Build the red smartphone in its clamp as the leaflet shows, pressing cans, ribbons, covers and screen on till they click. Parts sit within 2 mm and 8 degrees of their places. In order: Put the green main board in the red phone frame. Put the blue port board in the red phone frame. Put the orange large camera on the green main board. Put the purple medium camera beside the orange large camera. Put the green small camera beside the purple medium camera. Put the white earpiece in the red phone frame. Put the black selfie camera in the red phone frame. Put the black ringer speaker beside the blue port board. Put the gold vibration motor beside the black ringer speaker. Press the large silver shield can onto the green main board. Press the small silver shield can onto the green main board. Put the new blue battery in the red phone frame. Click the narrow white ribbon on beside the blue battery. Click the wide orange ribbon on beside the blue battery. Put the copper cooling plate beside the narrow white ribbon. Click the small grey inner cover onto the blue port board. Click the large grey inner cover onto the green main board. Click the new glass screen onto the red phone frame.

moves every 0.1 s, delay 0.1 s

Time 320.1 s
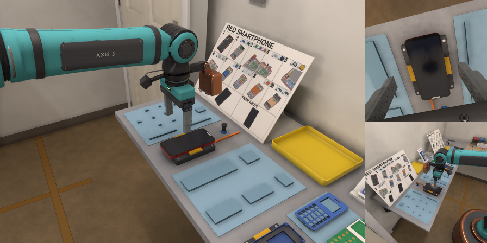C534 R491621426500600500450500587102

hold
hold
R499498499
hold
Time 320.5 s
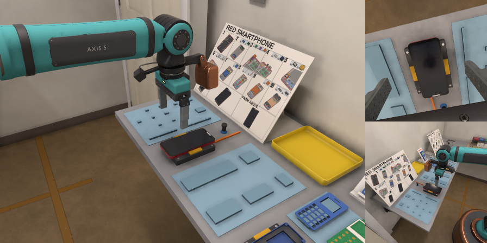C534 R489617424500600500450500587110

hold
hold
hold
hold
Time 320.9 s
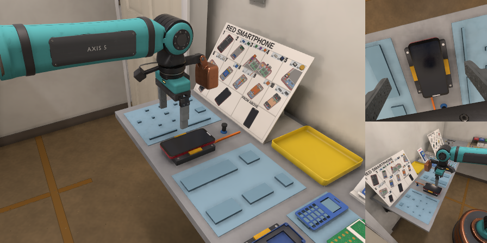C534 R489617424500600500450500587110

hold
hold
hold
hold
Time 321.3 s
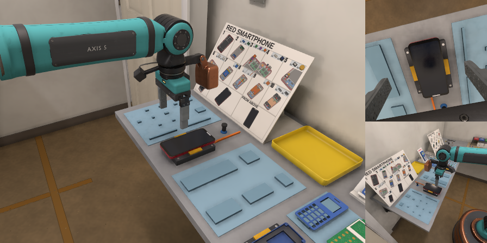C534 R489617424500600500450500587110

done
